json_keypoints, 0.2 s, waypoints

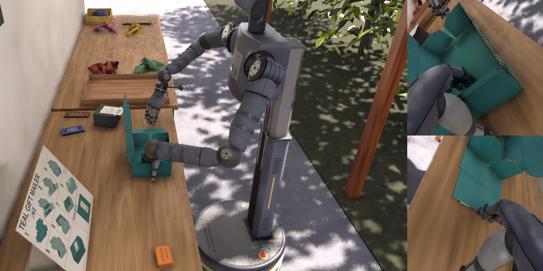R 432 -341 36, 18 -16 -97, 33 94 -10, 96, tips 15 -13 123, 21 106 124, 4 106 125, -12 107 122, -28 103 103. L 482 118 16, 8 -1 -100, 5 100 -1, 89, tips 15 6 125, 21 -99 125, 4 -98 125, -12 -99 121, -28 -98 106. Base. Camera 566 1479 1062, -18 -83 -53, -98 19 5
{"right": {"points": [411.1, -321.4, 152.2, 413.2, -395.3, 41.3, 451.3, -286.3, 30.0], "thumb": [15.4, -12.5, 122.8], "index": [20.8, 105.7, 124.2], "middle": [4.2, 106.3, 125.1], "ring": [-12.5, 106.9, 121.8], "little": [-28.1, 103.4, 102.8]}, "left": {"points": [472.5, 120.2, 135.8, 484.8, 173.0, 15.6, 479.2, 63.8, 16.8], "thumb": [14.8, 5.8, 124.6], "index": [20.8, -98.9, 125.2], "middle": [4.1, -98.1, 125.3], "ring": [-12.1, -99.2, 121.5], "little": [-27.7, -98.1, 105.6]}, "base": [0.0, 0.0, 0.000]}

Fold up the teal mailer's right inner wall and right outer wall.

{"right": {"points": [413.2, -321.8, 143.7, 415.8, -396.3, 33.2, 453.8, -287.2, 21.5], "thumb": [15.4, -12.7, 123.3], "index": [20.8, 105.9, 124.2], "middle": [5.2, 107.2, 124.9], "ring": [-12.5, 107.0, 121.8], "little": [-28.4, 104.3, 102.0]}, "left": {"points": [474.1, 117.2, 120.3, 484.6, 178.4, 2.8, 479.6, 64.6, -1.6], "thumb": [14.8, 5.9, 124.0], "index": [20.0, -98.9, 125.2], "middle": [0.1, -108.5, 126.1], "ring": [-12.1, -99.4, 121.4], "little": [-27.9, -99.3, 105.4]}}
